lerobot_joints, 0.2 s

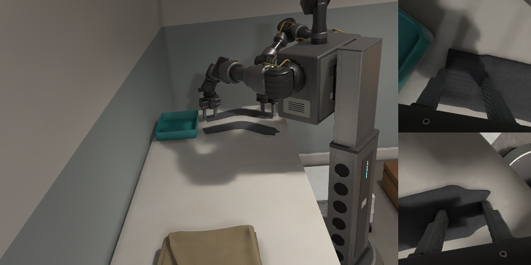R joints 97 24 -123 117 -60 -7 83, 436 -189 15, 0 0 -100, -100 -10 0, 50. L joints 88 -15 -131 35 -50 23 -52, 696 -4 16, 22 -10 -97, -43 -90 0, 51. Torso joints 705. Base. Camera -675 1388 867, 65 -62 -43, -72 -68 -11
{"right_j1.pos": 97.4, "right_j2.pos": 23.9, "right_j3.pos": -123.2, "right_j4.pos": 116.9, "right_j5.pos": -59.9, "right_j6.pos": -7.0, "right_j7.pos": 83.5, "right_grip.pos": 46, "left_j1.pos": 88.0, "left_j2.pos": -14.6, "left_j3.pos": -130.5, "left_j4.pos": 34.5, "left_j5.pos": -50.0, "left_j6.pos": 22.6, "left_j7.pos": -52.4, "left_grip.pos": 46, "t1.pos": 705.3, "forward.pos": 0.0, "left.pos": 0.0, "turn_left.pos": 0.0}

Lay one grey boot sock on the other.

{"right_j1.pos": 97.0, "right_j2.pos": 23.8, "right_j3.pos": -123.3, "right_j4.pos": 116.3, "right_j5.pos": -59.7, "right_j6.pos": -7.0, "right_j7.pos": 83.0, "right_grip.pos": 43, "left_j1.pos": 87.4, "left_j2.pos": -15.0, "left_j3.pos": -131.1, "left_j4.pos": 33.5, "left_j5.pos": -49.6, "left_j6.pos": 23.0, "left_j7.pos": -52.6, "left_grip.pos": 44, "t1.pos": 705.1, "forward.pos": 0.2, "left.pos": 0.0, "turn_left.pos": 0.0}
